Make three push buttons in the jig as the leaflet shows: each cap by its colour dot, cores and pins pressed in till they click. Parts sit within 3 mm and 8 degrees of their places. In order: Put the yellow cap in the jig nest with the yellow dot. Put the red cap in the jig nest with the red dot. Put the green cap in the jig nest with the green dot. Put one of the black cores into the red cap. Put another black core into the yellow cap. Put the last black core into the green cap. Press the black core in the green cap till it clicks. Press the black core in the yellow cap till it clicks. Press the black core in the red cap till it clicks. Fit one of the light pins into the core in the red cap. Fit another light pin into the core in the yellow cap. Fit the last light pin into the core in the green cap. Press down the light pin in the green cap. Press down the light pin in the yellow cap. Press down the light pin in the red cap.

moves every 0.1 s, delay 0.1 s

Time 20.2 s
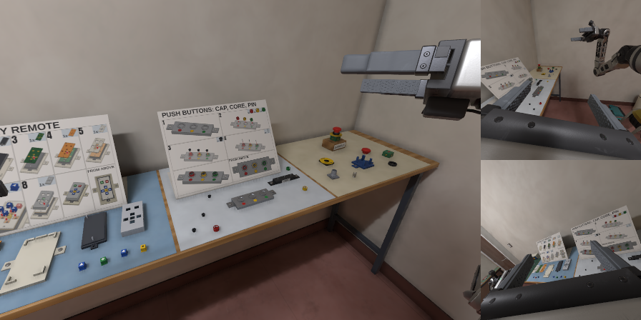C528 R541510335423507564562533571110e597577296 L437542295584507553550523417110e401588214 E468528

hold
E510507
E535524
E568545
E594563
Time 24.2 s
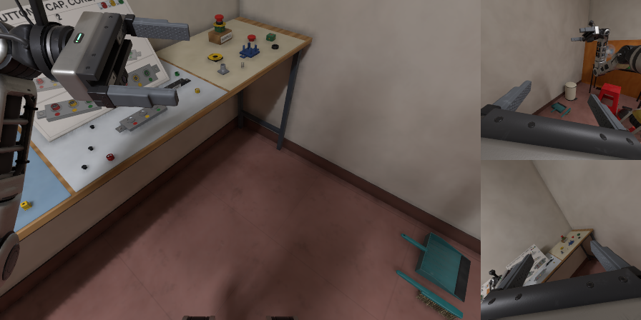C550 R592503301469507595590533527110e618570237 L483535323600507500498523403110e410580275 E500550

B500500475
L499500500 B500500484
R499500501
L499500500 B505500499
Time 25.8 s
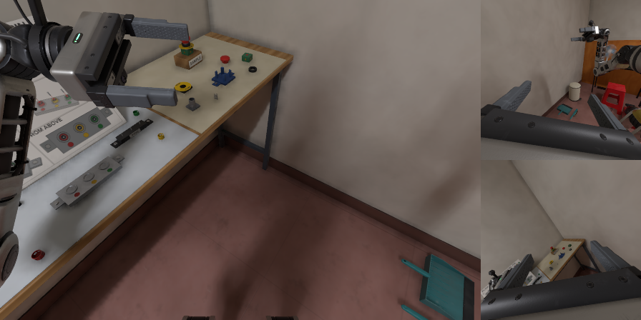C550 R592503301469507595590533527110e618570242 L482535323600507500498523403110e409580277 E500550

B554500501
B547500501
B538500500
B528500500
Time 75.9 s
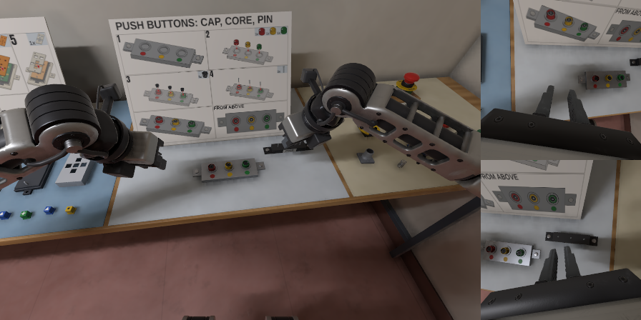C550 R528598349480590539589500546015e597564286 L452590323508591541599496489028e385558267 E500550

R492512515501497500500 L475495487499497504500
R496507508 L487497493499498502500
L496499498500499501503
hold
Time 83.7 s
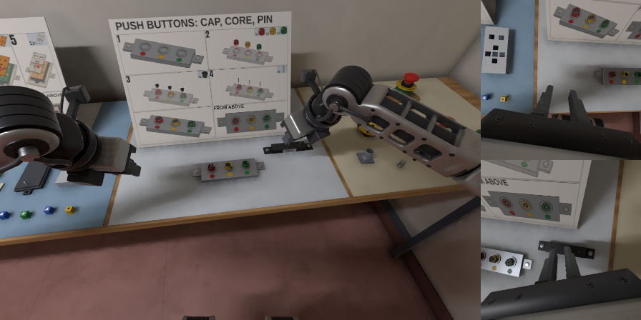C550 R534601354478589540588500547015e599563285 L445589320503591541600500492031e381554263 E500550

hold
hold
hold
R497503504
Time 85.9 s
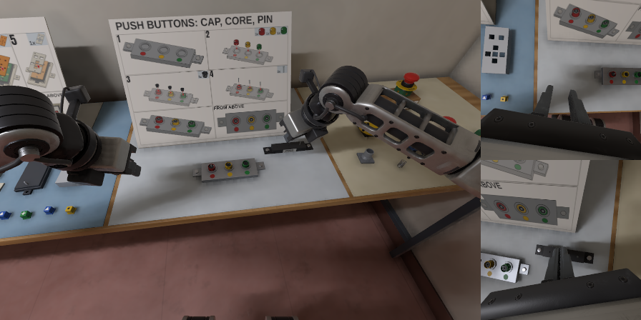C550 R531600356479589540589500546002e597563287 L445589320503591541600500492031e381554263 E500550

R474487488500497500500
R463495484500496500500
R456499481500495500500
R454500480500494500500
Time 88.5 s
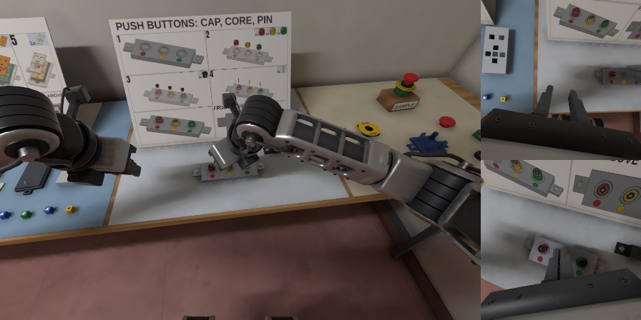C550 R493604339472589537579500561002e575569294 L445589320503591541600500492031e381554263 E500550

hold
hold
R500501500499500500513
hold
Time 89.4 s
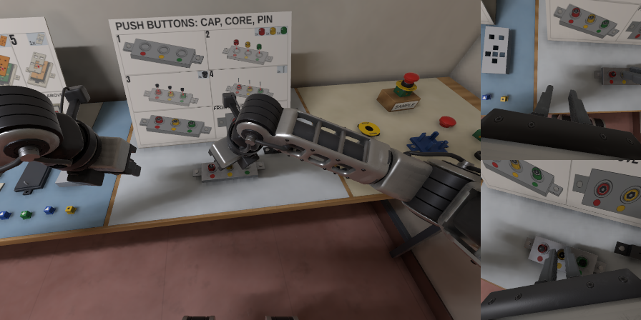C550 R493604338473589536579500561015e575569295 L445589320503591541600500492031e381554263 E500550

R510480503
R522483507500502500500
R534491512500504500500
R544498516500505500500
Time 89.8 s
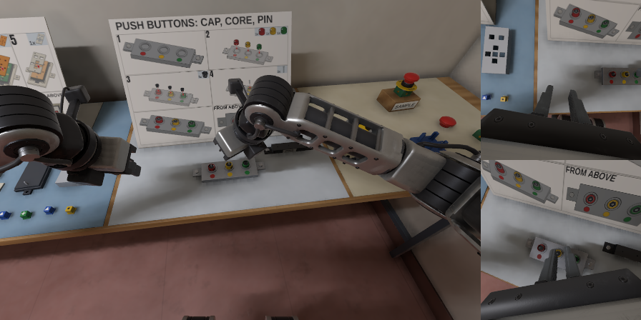C550 R498597340473589536580500560015e578566295 L445589320503591541600500492031e381554263 E500550

R548500517500506500500
R549500517500506500500
R549501516499506500500
R548503517500506500500
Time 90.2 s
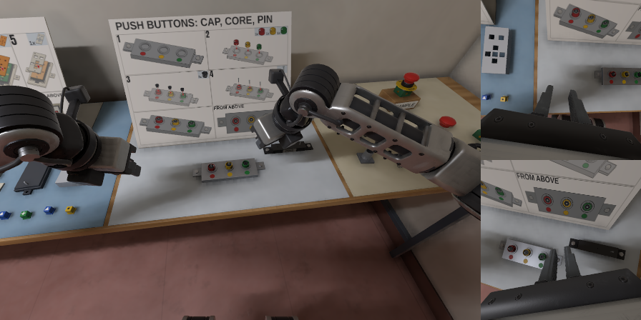C550 R520596348476589538585500552015e594563289 L445589320503591541600500492031e381554263 E500550

R547506517500506499500
R540510514500505499500
R528513510500504500500
R515511505
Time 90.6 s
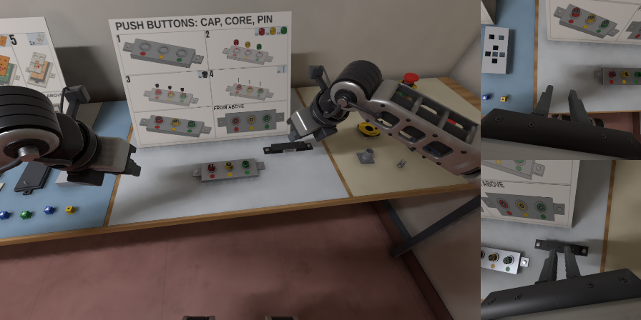C550 R538599354480589540589500545015e602562283 L445589320503591541600500492031e381554263 E500550

R506505502
hold
hold
R498504503
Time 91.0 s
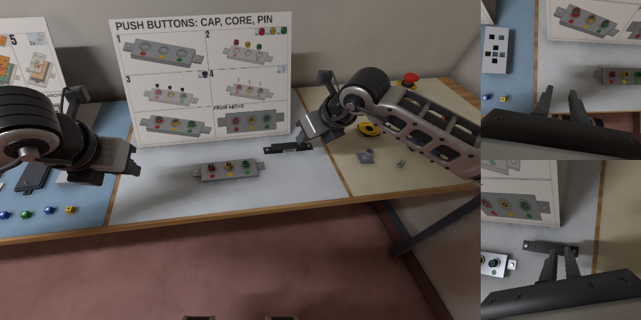C550 R541601355480589540590500544015e603562283 L445589320503591541600500492031e381554263 E500550

R496507505
R497509505
R499508503
R500506501
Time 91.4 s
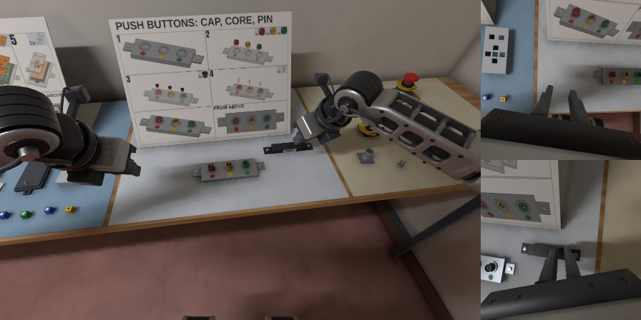C550 R540604357480589540590500544015e601563283 L445589320503591541600500492031e381554263 E500550

hold
hold
R500499500500500500485
hold
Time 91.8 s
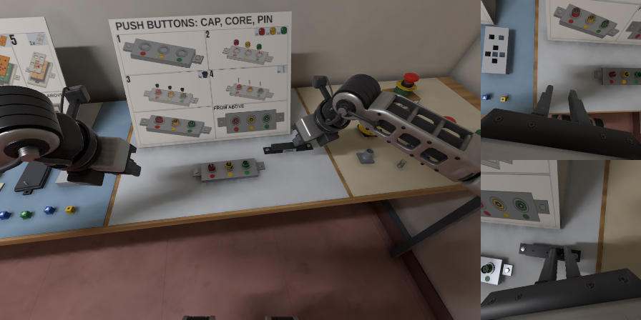C550 R540605357480590540590500544004e601563283 L445589320503591541600500492031e381554263 E500550

hold
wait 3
R500496500
R500492500
R500490500
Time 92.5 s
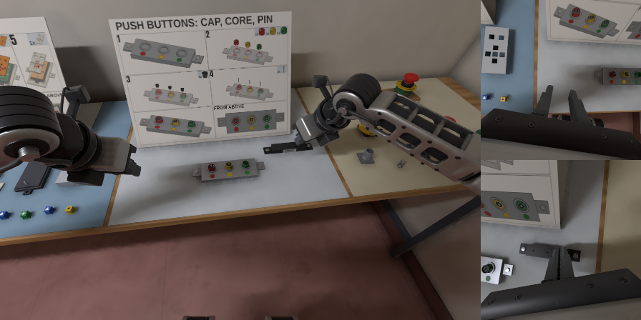C550 R540605357480589540590500544002e601563283 L445589320503591541600500492031e381554263 E500550

R499490500
R494486498
R487483494500499500500
R476487488500497500500
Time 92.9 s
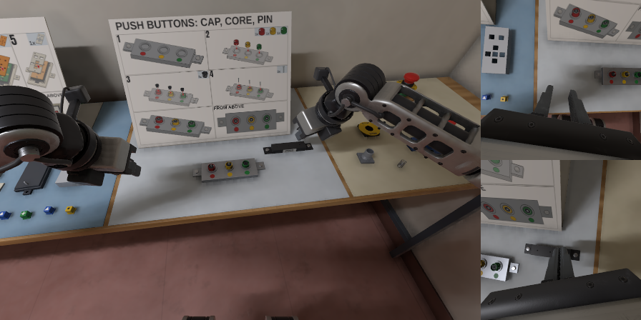C550 R538599356480589540590500544002e600561285 L445589320503591541600500492031e381554263 E500550

R466495483500495500500
R459499481500493500500
R456500480500493500500
R455500479500493500500
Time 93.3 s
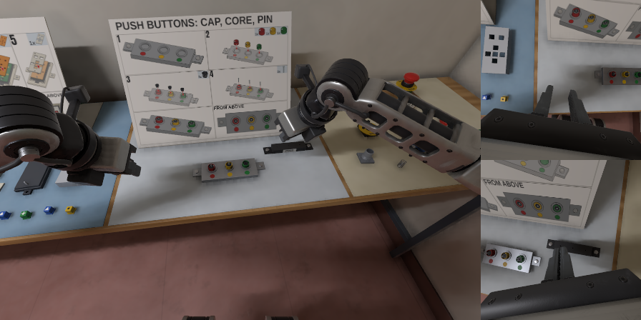C550 R526596350477589539587500550002e596562288 L445589320503591541600500492031e381554263 E500550

R457500479500493500500
R463502482500494500500
R471505486500495500500
R483511491
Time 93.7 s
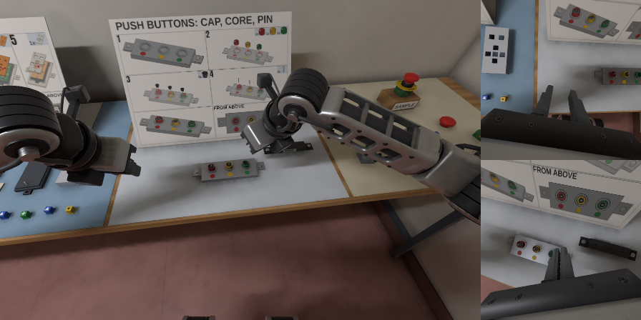C550 R506597341474589536581500559002e584565293 L445589320503591541600500492031e381554263 E500550

R494515496
R499511499
hold
hold
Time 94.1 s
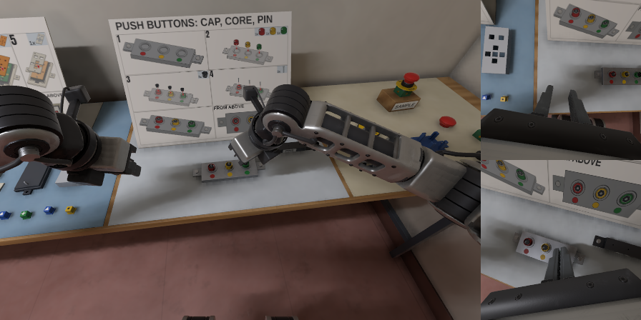C550 R503601339473589536580500560002e583567292 L445589320503591541600500492031e381554263 E500550

hold
R501501501
R501503501
R501504501
R501505500
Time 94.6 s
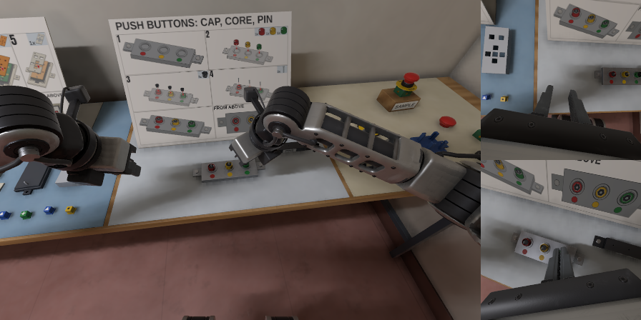C550 R504602340473589536580500560002e583568292 L445589320503591541600500492031e381554263 E500550

R500505500
R500507500
R500509500
R500511499
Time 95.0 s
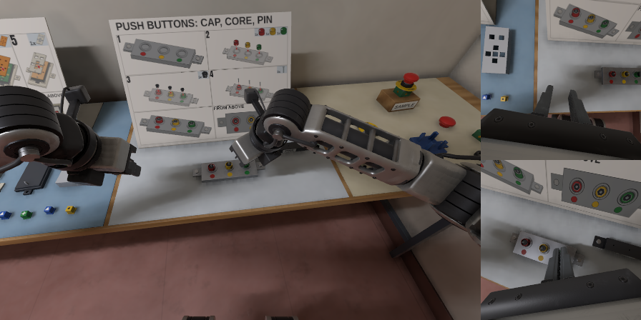C550 R504603340473589537580500560002e583568292 L445589320503591541600500492031e381554263 E500550

R500512499
hold
R501509499
R501507499
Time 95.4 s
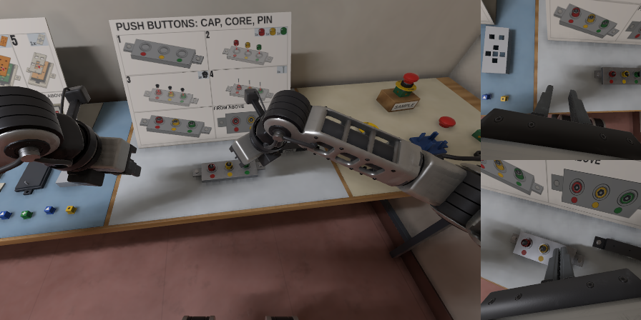C550 R503603340472589537580500560002e584568292 L445589320503591541600500492031e381554263 E500550

hold
hold
L503500503502505502500
L505500505505509505500
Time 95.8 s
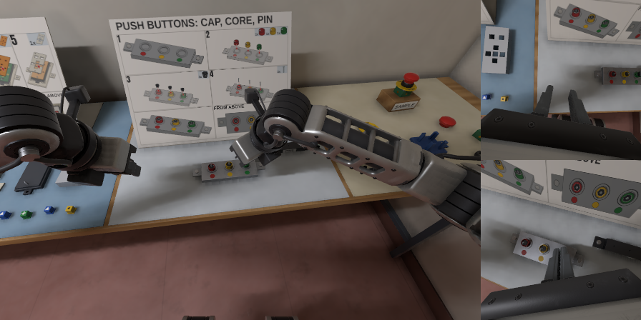C550 R503603340472589537580500560002e584568292 L445589320503591541600500491031e381554263 E500550

L507500507507512507500
L509500508508514508500
L510500509509516508500
L510500508509516508500
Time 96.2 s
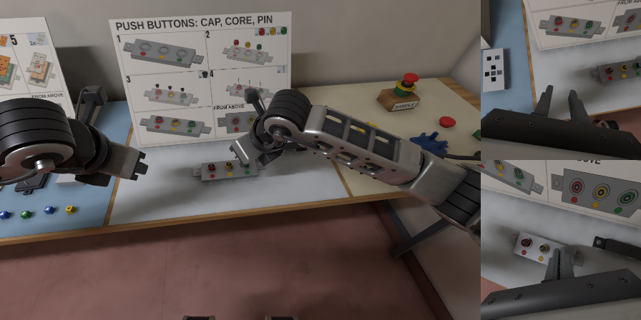C550 R503603340472589537580500560002e584568292 L448589323503587550596512473031e383555265 E500550

L509500508509515508500
L510500508509515508500
L510500508509515508500
L510500508509515508500
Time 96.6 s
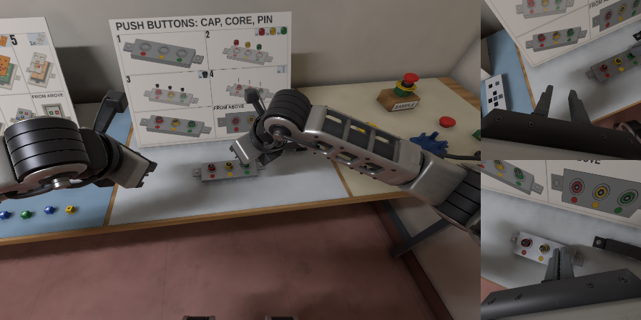C550 R503603340472589537580500560002e584568292 L452588326505580560585529455031e384556266 E500550

L510500508508515508500
L510500508508516508500
L510499508509516508500
L510500508509515508500
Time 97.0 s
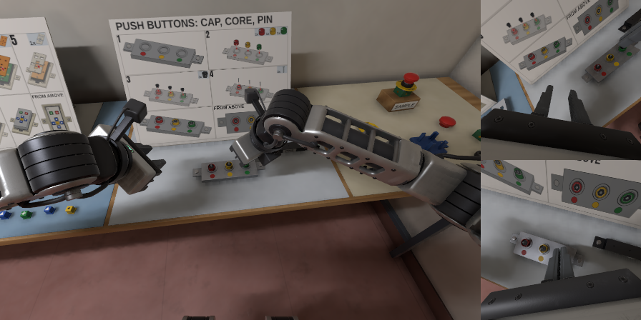C550 R503603340472589537580500560002e584568292 L457588329511572568568545442031e384557266 E500550

L510500508509515508500
L511500507509515508500
L511500507509515508500
L511500507508515508500
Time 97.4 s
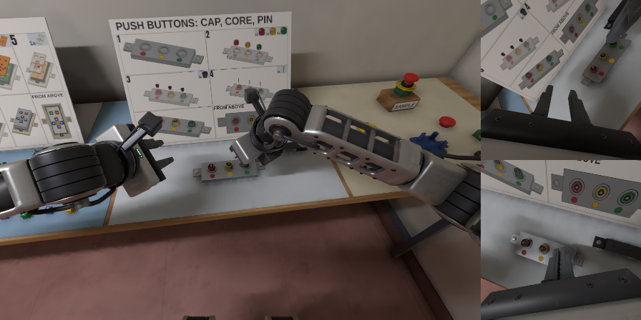C550 R503603340472589537580500560002e584568292 L462588333520563575545562436031e384557265 E500550

L510500506507514507500e504516491
L509499505507512506500e512538480
L507501505506511506500e516541477
L507501506507512507500e511526484
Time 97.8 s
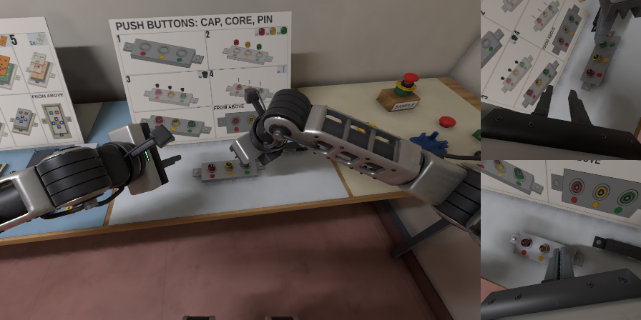C550 R504603340472589537580500560002e584568292 L466588334527558576528571436031e386565262 E500550

L510500507509514508500
L511500507510515508500
L511500506509515508500
L511500505508515508500
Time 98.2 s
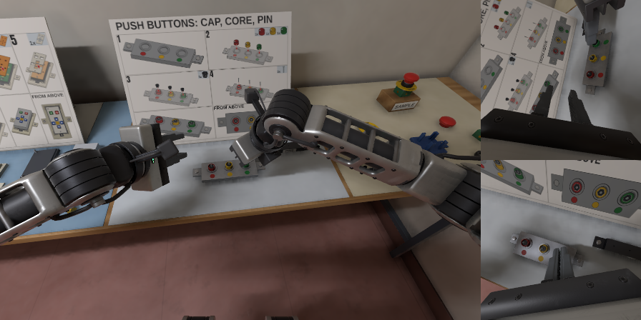C550 R504603340472589537580500560002e584568292 L470588337538552577504582443031e388570258 E500550

L511500506508515508500
L511501506509516508500
L511501506509516508500
L511500506509515508500
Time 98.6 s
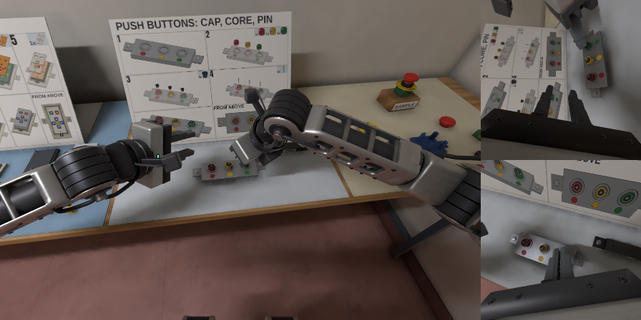C550 R503603340472589537580500560002e584568292 L474588339548548574484587454031e387567260 E500550

L511500505509515508500
L511501505508515508500
L510501505508515509500
L510501505509515509500
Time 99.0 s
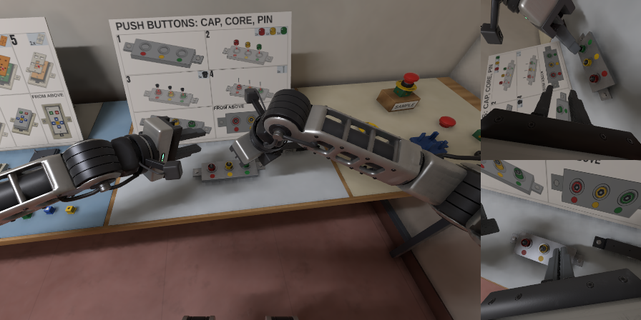C550 R504603340472589537580500560002e584568292 L480588342559545567462589474031e387562266 E500550

L511501505509515508500
L511501505508516508500
L511502505508516508500
L510502504509515508500
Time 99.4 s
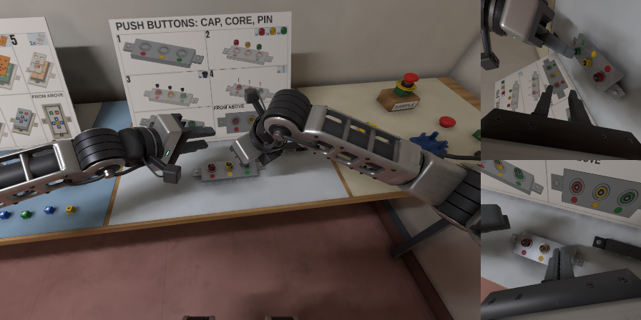C550 R503603340472589537580500560002e584568292 L484588344567545559449586493031e387558271 E500550

L511503503509515508500
L510503503508515508500
L509505503507513507500e507476520
L513509504504507504500e510492516
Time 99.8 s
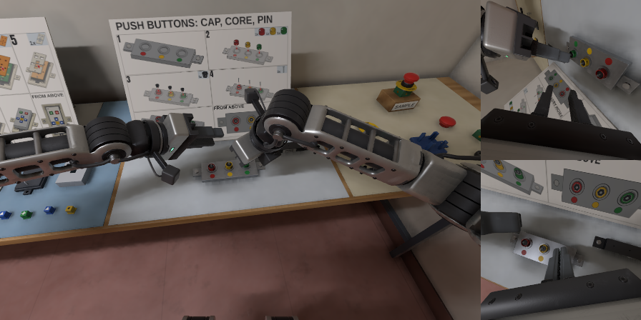C550 R503603340472589537580500560002e584568292 L489590345575546548440578518031e389547280 E500550

L517514505502503502500
L518517503
L515514503
L508509501
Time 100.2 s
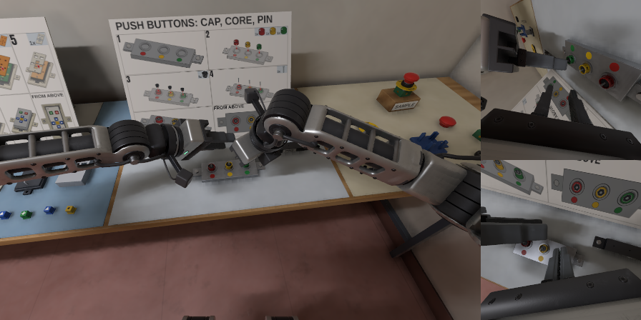C550 R503603340472589537580500560002e584568292 L495595346575547547439577521031e394550284 E500550

L503503501
hold
hold
R501504499
R501502499
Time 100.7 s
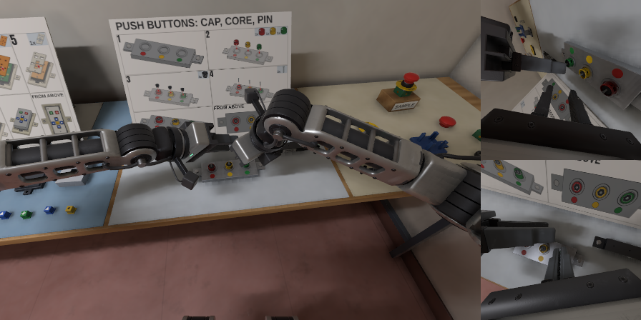C550 R503603340472589537580500560002e584568292 L496597347575547547439577521031e395553285 E500550

R500499499
R500497499
hold
hold
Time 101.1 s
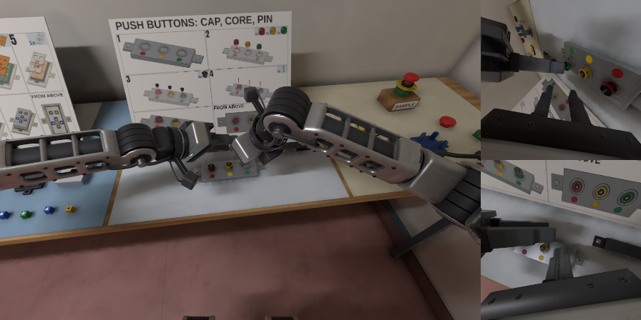C550 R504602340473589536580500560000e583568292 L496597347575547547439577521031e395553285 E500550

R500499500
hold
hold
R501496500
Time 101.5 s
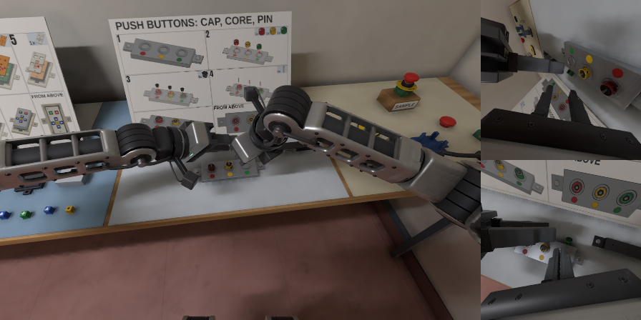C550 R504602340473589536580500560002e583567292 L496596347575547547439577521031e395553285 E500550

R501492499
R503490497
R506491495
R507492495
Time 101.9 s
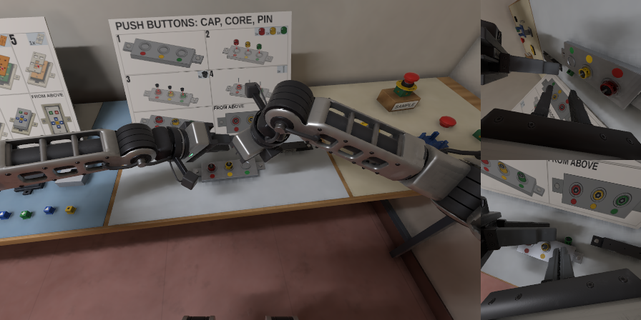C550 R504599339473589536580500560002e584566293 L496597347575547547439577521031e395553285 E500550

R506493495
R504495497
R501498499
hold
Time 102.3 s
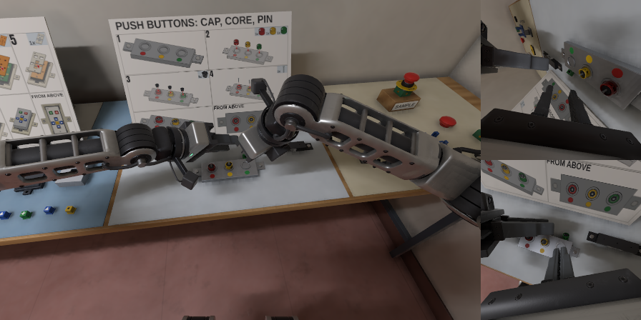C550 R507596337473589536580500560002e586565292 L496597347575547547439577521031e395553285 E500550

hold
R503501500499494498500 L493493500
R507501500498489496500 L486486500
R511501500497485494500 L482483498499499499500
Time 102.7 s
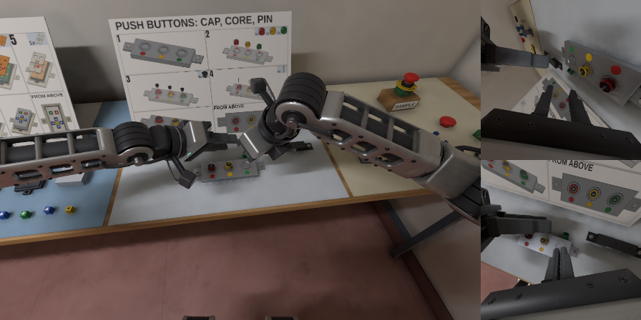C550 R508596337473591532575499566002e587564292 L493594347575546547439577521031e393549284 E500550

R512501500497483492500 L482485495498498499500
R513501500497483492500 L486489496496494497500
R513501499496483492500 L490495497494490494500
R514501500496482492500 L491498497492487492500
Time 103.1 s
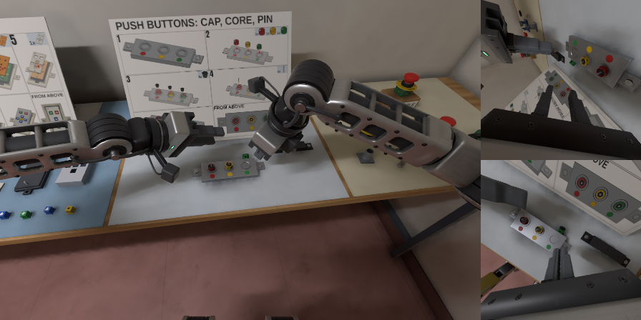C550 R513596337476594523558495581002e589561294 L488589345574546550441580513031e389546280 E500550

R514501500497482492500 L490497497492485492500
R513501500497482493500 L489497497492484492500
R513501500497483492500 L489499497491484492500
R514501500497483492500 L489500497491485492500
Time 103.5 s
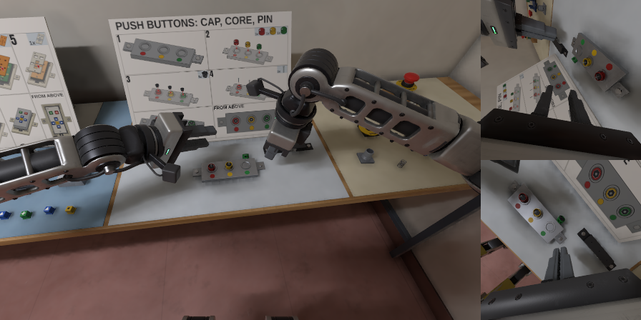C550 R519597337484598511531494595002e590556295 L483588344566545561452587488031e387558270 E500550

R514501500497482492500 L489499496491485492500
R514501500497482492500 L489499495491485491500
R512501500497482492500 L490499495492484491500
R510502500496483493500 L490500495492484492500
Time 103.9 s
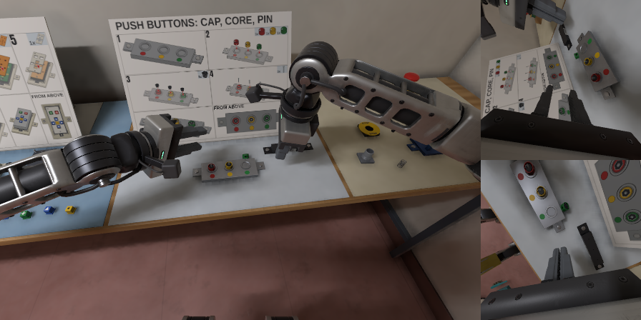C550 R525597337492600505507496600002e590553297 L478588342558545568466589470031e386562266 E500550

R509505501497484493500 L490500495491485492500
R509512501498489495500 L489500495491485492500
R508520500499495498500 L489500495491485492500
R505524500 L489500495491485492500
